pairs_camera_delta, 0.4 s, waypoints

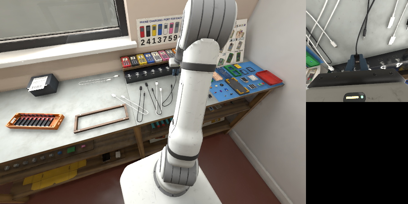R 148 -187 818, -2 41 91, -100 7 -6, 15. Base. Camera 572, 0 -64 -77

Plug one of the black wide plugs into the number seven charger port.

position x=+23 y=-12 z=+32 rotation rx=+0.0 ry=-7.2 rz=-9.3 grip=-15 | base forward=+0 left=+0 turn_left=+0.0
